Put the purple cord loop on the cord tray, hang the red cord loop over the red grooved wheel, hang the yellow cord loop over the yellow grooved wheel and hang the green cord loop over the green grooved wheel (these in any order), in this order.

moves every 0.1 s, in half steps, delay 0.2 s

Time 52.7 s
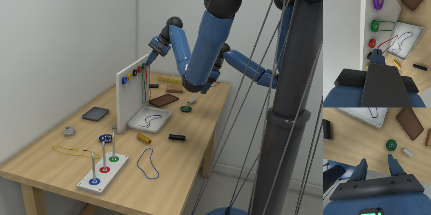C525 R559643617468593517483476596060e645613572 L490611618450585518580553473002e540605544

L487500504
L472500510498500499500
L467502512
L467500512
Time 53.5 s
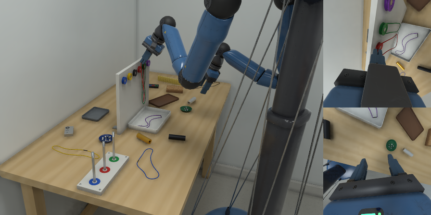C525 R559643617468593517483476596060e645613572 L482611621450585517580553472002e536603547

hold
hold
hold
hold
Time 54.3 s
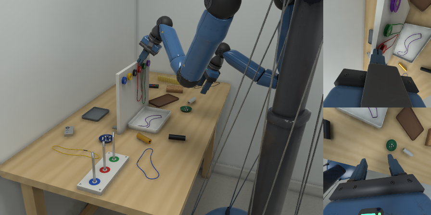C525 R559643617468593517483476596060e645613572 L479611622450585517580553471002e535602548

hold
L502498501500500500510
L502498501500500500506
hold
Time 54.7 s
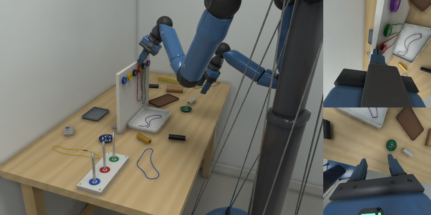C525 R559643617468593517483476596060e645613572 L479611622450585517580553471002e535602548

hold
hold
hold
hold
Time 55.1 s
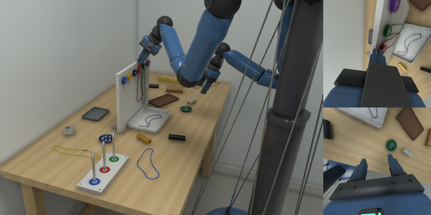C525 R559643617468593517483476596060e645613572 L479611622450585517580553471006e535602548

L504496497
L510492494500500500514
L522488491
L536486487
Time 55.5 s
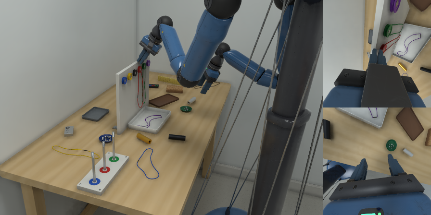C525 R559643617468593517483476596060e645613572 L479611622450585517580553471006e535602548

L543488486
L540490487
L531492489
L520496492
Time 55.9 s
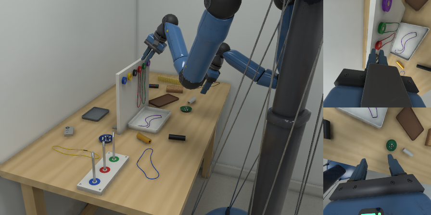C525 R559643617468593517483476596060e645613572 L486608619450585517580553471018e538603547

L511500497
hold
hold
L500498500
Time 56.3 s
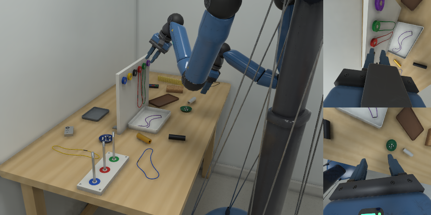C525 R559643617468593517483476596060e645613572 L491607618450585517580553471020e540604546

hold
hold
hold
hold
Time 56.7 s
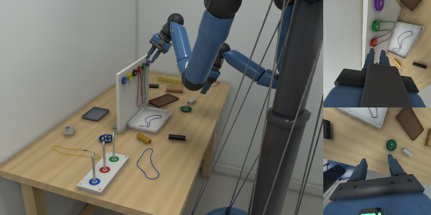C525 R559643617468593517483476596060e645613572 L491607618450585517580553471020e540604546

hold
hold
hold
hold
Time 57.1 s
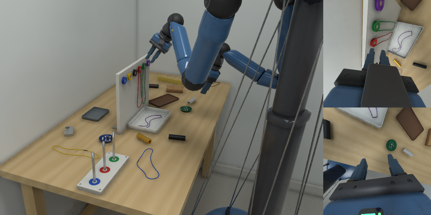C525 R559643617468593517483476596060e645613572 L491607618450585517580553471020e540604546

hold
hold
hold
hold
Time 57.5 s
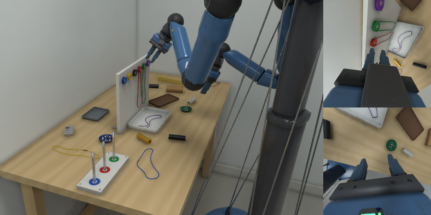C525 R559643617468593517483476596060e645613572 L491607618450585517580553471020e540604546

L518502482506492496500
L534504461513486493500
L529508434516480490500
L515512413518476487500
